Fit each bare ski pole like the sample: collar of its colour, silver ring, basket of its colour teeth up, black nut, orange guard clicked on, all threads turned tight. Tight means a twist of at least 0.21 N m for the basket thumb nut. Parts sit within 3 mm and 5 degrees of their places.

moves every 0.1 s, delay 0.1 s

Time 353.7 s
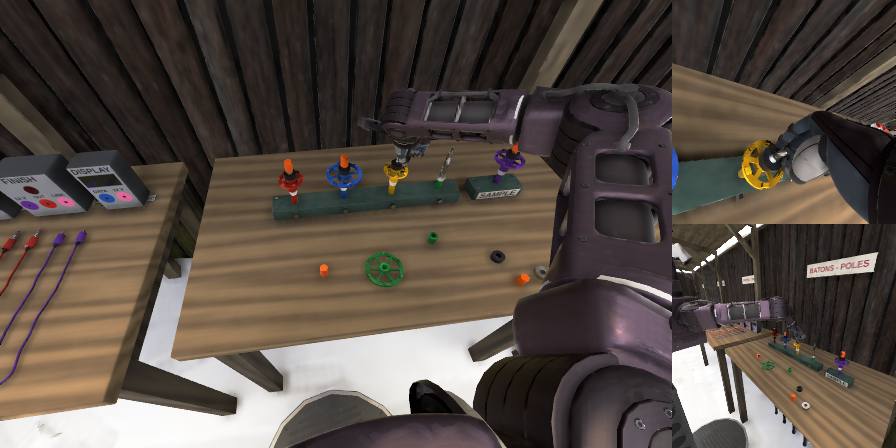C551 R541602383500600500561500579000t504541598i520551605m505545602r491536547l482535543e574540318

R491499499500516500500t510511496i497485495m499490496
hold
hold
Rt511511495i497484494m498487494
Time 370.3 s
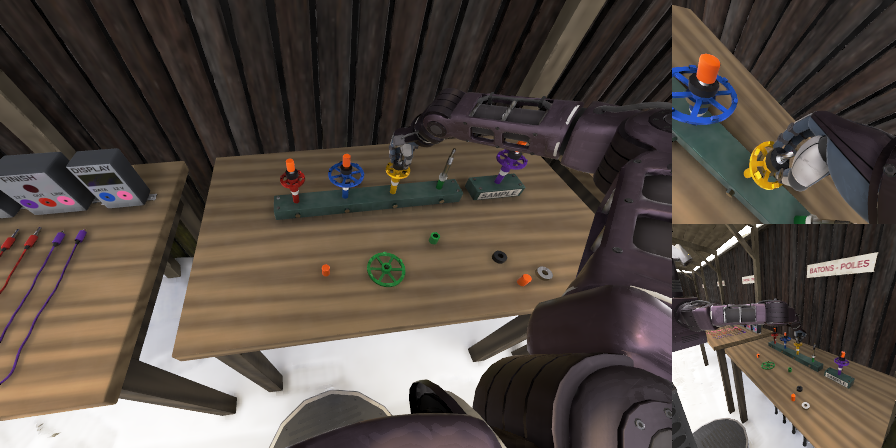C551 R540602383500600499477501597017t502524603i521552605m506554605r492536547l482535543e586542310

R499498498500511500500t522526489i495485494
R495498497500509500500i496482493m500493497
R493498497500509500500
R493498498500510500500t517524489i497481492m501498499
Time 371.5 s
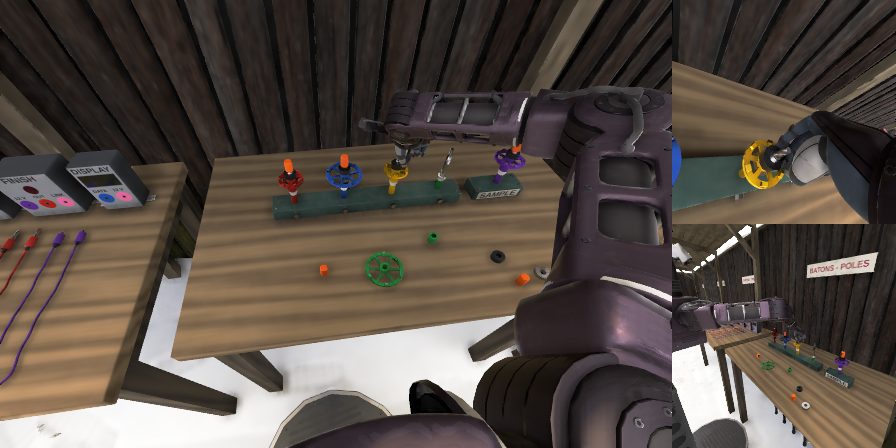C551 R541602383500600500557500582000t503537600i520551606m504543602r492536547l482535543e574539318

R491498500499515501500t512516493i496482493m501491496e483492507
R491499500499505501500e492496503
R491499499e497498501
Rt512512495m498487493e498500501
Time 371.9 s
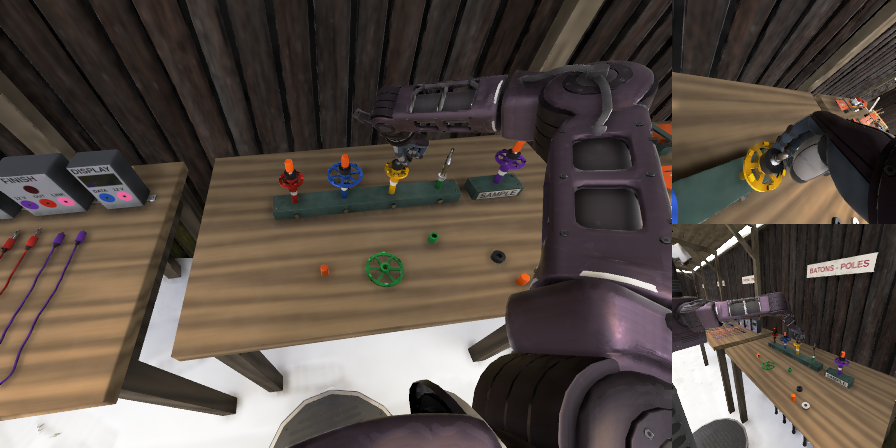C551 R541602384500600500575500566000t503543597i522549606m506546604r492536547l482535543e567535321

Ri494483493
Rt511511495m497486493
R498499499500500500500i496482492m499485492
Ri501481492
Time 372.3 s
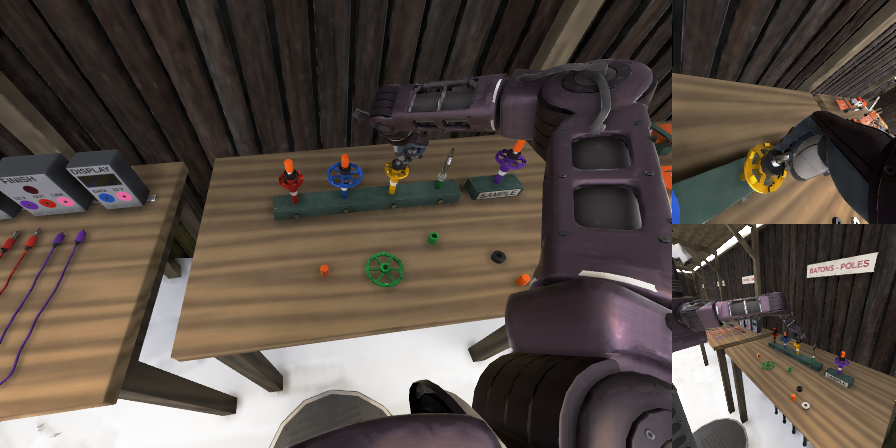C551 R541602384500600501575500566000t502544597i515549606m504547605r492536547l482535543e567535321

Rt513512495
hold
hold
Rt511513494m497486493
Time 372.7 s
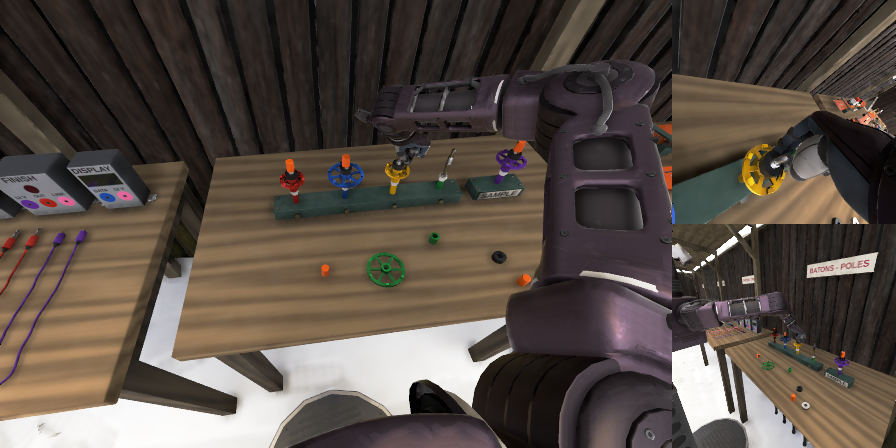C551 R542602384501600501575499566000t504544598i519546606m507546605r492536547l482535543e568535321

Rt511512493
R499499498500500500500
Ri496483493m496487493
hold
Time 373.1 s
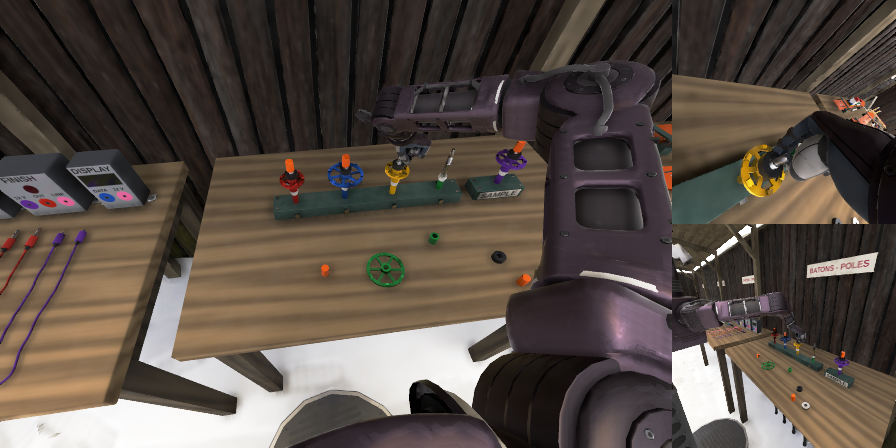C551 R543602384501600502576498565000t505543598i519544605m508545605r492536547l482535543e568535320

Rt510512492
Rm496487493
Rt509512492i494487494
R495498497m496487494
hold
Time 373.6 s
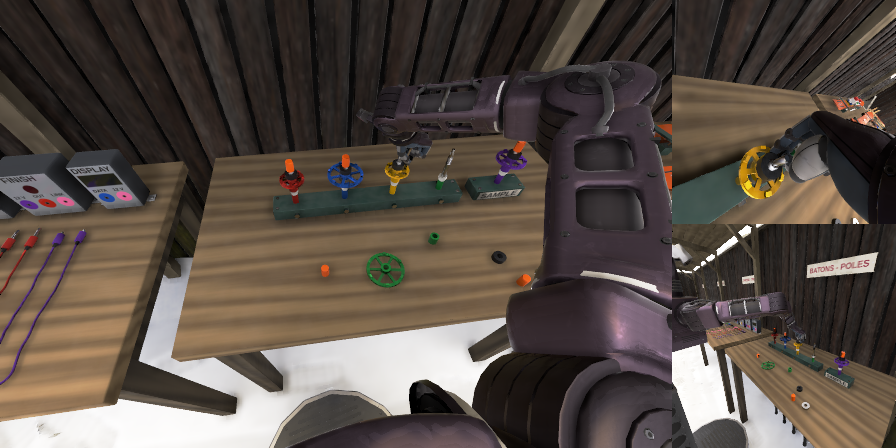C551 R543602384501600502576498565000t506543597i521542605m508546606r492536547l482535543e569535320

Rt508507495i496491495m497491495r500500501l500500501
Rt506490502i499503499m498504500r500498502l501498502
Rt505473505i501518501m499517502r500499504l501497505
Rt504468505i500522500m500522502r500499507l500499504
Rt506463506i500520500m499518501l500499503
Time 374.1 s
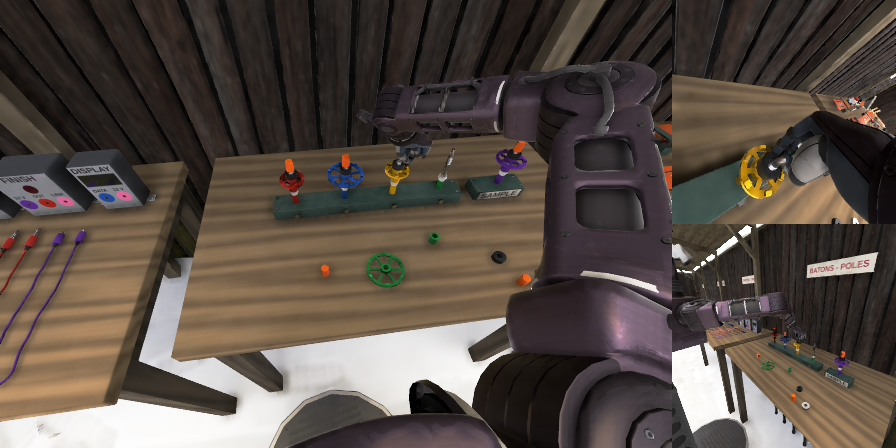C551 R543602384501600502576498565000t508541596i520547605m507550606r492534549l482533545e569535320

Rt507461506i499510499l500499502
Rt508460506m499502499r500500502l500500501
Rt510458505m499500499l500500501
R483501494499498501500t511456504l500500501
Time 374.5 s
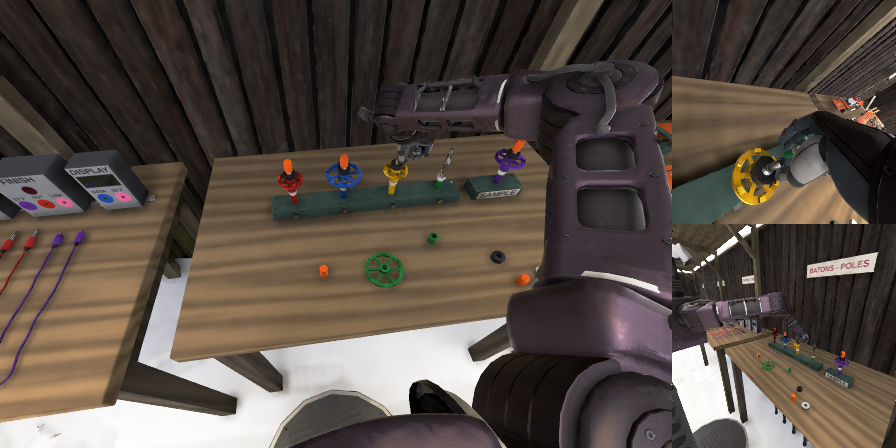C551 R544602384501600502576498565021t509533597i520566605m506568607r492534554l482532548e568535320

R474502492498497502500t512452502m500499499e491499504
R471503492498484502500t513448500m500499499l501500501e500496499
R474502493498464502500t516445500e518499491
R478503493498449502500t519444500e534508483
